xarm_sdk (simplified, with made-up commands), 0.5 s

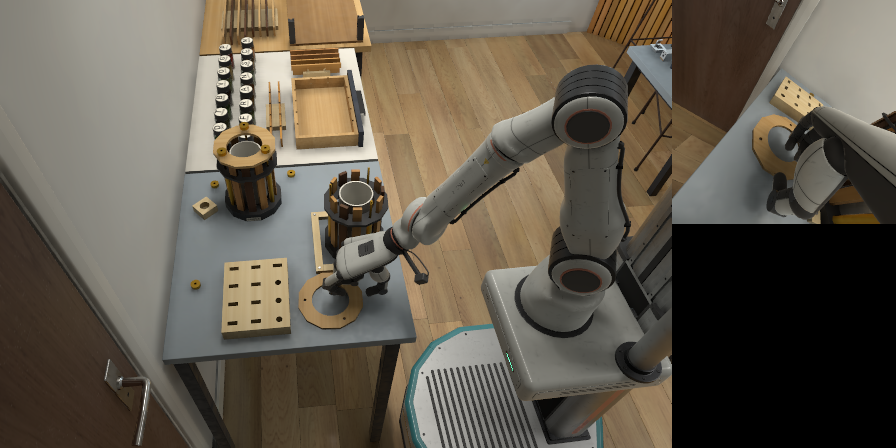R 488 -131 845, 4 0 -100, 100 -8 4, 28, tips 24 32 155, 24 101 157, 9 62 106, -14 57 94, -30 56 85. Base. Camera 618 544 1950, -8 -63 -77, -99 12 0
arm.set_servo_cartesian([488.4, -131.0, 844.6, 177.8, 0.0, 85.5])
arm.set_gripper_position(173)
arm.move_thumb(23.5, 32.2, 154.5)
arm.move_index(23.6, 100.9, 156.6)
arm.move_middle(9.0, 61.6, 105.6)
arm.move_ring(-13.7, 57.0, 93.7)
arm.move_little(-30.0, 55.5, 84.8)
base.move(0.0, 0.0, 0.0)

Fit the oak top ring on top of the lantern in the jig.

arm.set_servo_cartesian([486.8, -132.0, 822.7, 177.8, 0.5, 85.0])
arm.set_gripper_position(175)
arm.move_thumb(23.2, 31.8, 155.1)
arm.move_index(23.6, 101.0, 156.9)
arm.move_middle(9.1, 61.6, 105.7)
arm.move_ring(-13.8, 57.3, 92.9)
arm.move_little(-29.6, 55.6, 84.9)
base.move(0.0, -0.1, 0.0)
